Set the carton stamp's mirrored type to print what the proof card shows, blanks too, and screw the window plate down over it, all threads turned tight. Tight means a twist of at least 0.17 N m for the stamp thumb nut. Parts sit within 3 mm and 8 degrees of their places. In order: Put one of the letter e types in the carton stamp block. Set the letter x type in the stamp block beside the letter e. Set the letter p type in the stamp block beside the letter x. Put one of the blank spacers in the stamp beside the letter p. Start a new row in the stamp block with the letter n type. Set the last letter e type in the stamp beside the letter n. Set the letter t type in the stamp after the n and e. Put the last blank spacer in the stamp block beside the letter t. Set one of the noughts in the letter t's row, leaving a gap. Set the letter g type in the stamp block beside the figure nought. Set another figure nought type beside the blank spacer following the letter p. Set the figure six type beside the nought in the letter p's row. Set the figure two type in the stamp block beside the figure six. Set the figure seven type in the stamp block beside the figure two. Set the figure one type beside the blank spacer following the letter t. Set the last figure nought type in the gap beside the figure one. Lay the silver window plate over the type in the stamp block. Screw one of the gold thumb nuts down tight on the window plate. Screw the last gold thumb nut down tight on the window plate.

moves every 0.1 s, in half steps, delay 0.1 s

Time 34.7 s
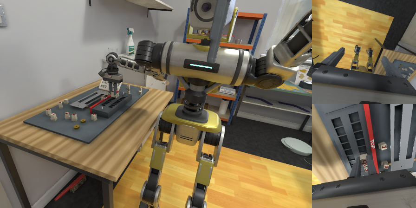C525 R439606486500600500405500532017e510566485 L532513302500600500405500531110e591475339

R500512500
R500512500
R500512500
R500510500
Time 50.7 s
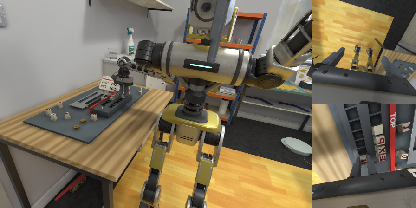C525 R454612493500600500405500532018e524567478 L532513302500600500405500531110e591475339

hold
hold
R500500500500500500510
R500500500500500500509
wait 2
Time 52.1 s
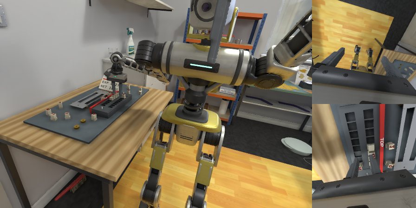C525 R444605483500600500402500519031e516567483 L532513302500600500405500531110e591475339

R411500410500468500500e392514514
R411500410500470500500e386512506
R411500410500470500500e382508496
R410500411498468501500e381504488
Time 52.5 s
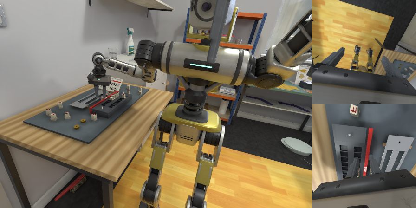C525 R427605466500600500400500499031e493570486 L532513302500600500405500531110e591475339

R410500411498468501500e383498479
R411500410500470500500e384492469
R416504417500472500500e395488464
R424514426498474501500e412488462
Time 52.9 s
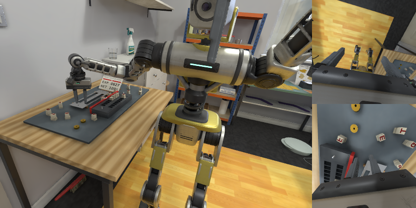C525 R404605444501600500404501473031e466569481 L532513302500600500405500531110e591475339

R442522442499478503500e437492467
R463528462499486503500
R480524480498494501500
R491512494
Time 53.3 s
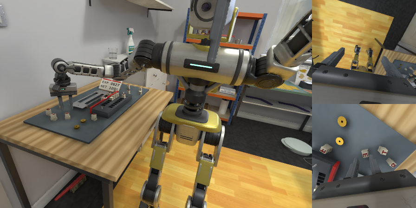C525 R394609433500600501408500460031e452567474 L532513301500600500405500531110e591475339

hold
hold
hold
hold
R500520500
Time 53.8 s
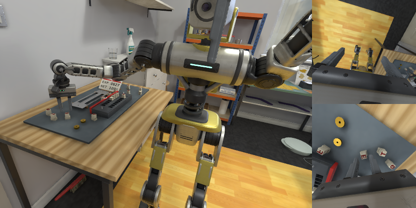C525 R393611432500600500409500459031e451568473 L532513302500600500405500531110e591475339

R501538502
R501536502
R500524500
R500514500
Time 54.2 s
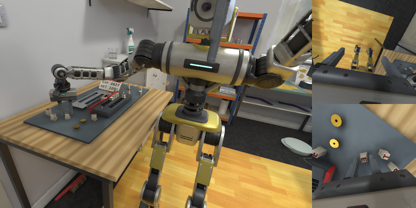C525 R393617432500600500409500459031e452569473 L532513302500600500405500531110e591475339

R500506500500502500483
hold
R502500499500500500500
hold
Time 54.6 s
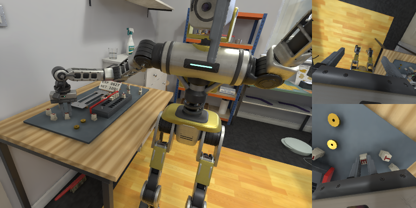C525 R393618432500600500408500460018e452569473 L532513302500600500405500531110e591475339

R500498500
R500486500
R501468502
R502446503500504500500
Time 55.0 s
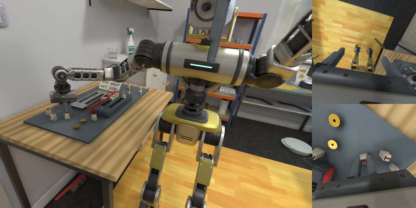C525 R393617432500600500408500460017e452569473 L532513302500600500405500531110e591475339

R506432506500512500500
R513434513500528500500e504500502
R523446523502544499500e514506507
R534470533502564499500e529498522
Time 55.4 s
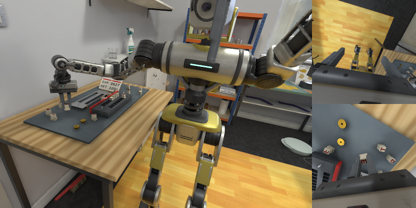C525 R395604434500600500405499470017e452567474 L532513302500600500405500531110e591475339

R543490539500578500500e545506525
R548498543500584500500e554506527
R546500544499586498500e554506524
R545500542499588498500e553514515
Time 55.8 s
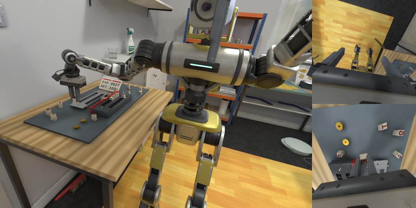C525 R403600442499600500403499525017e461568479 L532513302500600500405500531110e591475339

R546502544500588500500e555506518
R546500544502586499500e559506516
R546500544502586499500e558502515
R545502542500588500500e559500513
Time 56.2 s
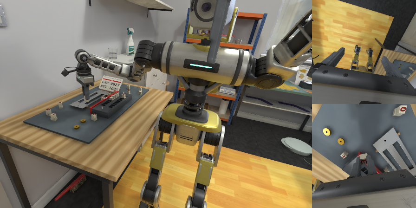C525 R413600452500600500439500579017e473570483 L532513302500600500405500531110e591475339

R546500544500588500500
R548500543500586500500e561500505
R545500542500586500500e561496505
R546500544500586500500e557508496
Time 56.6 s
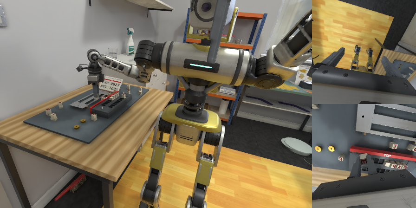C525 R424600461499600500501500600017e487571485 L532513302500600500405500531110e591475339

R546500544499586498500e557504496
R545500542499586498500e557494498
R546500544502586499500
R548500543502586499500e553504486
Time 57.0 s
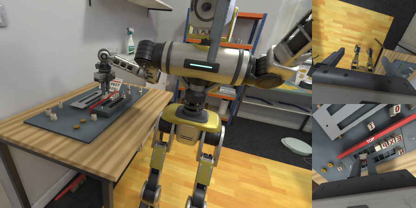C525 R434600471500600500562501578017e500571485 L532513302500600500405500531110e591475339

R548500543500586500500e554492491
R546500544500588500500e550496488
R545500542500586500500
R540504538499576498500
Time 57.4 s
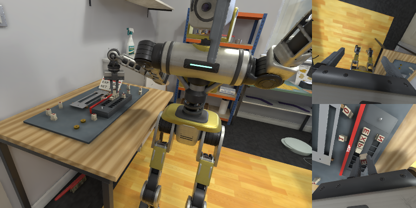C525 R443600479500600500595500532017e512571482 L532513302500600500405500531110e591475339

R534506533499566498500
R525510524502546499500
R516514513502528499500
R506510506500514500500
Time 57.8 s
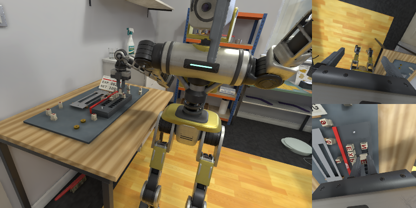C525 R452601488500600500597500475017e518573478 L532513302500600500405500531110e591475339

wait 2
R500500500
hold
R500506500
R500510500
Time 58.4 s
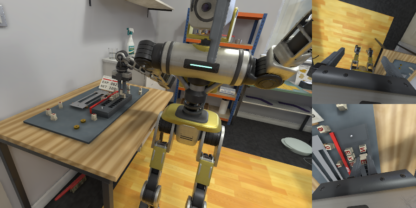C525 R452603488500600500595500469017e519573477 L532513302500600500405500531110e591475339

R500512500
R500510500500498500500
R500510500
R500512500
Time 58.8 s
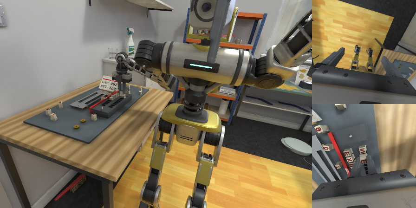C525 R452605488500600500595500469017e519574476 L532513302500600500405500531110e591475339

R500512500
R500510500
R500510500
R500512500e506494501
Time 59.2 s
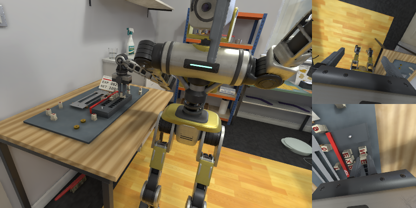C525 R452607488500600500595500470017e520575475 L532513302500600500405500531110e591475339

R500512500e507490503
R500512500e507492503
R500510500e506496501
R500510500
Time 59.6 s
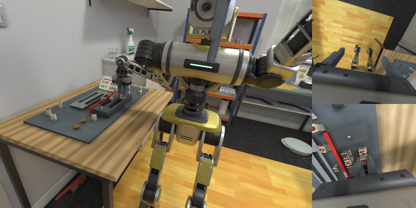C525 R452610488500600500595500470017e521573476 L532513302500600500405500531110e591475339

R500510500
R500506500
hold
hold
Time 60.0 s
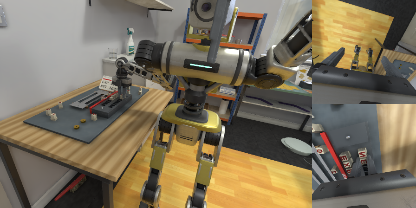C525 R452612488500600500595500470017e521574475 L532513302500600500405500531110e591475339

R500500500500500500510
R500500500500500500509
hold
hold
R500496500
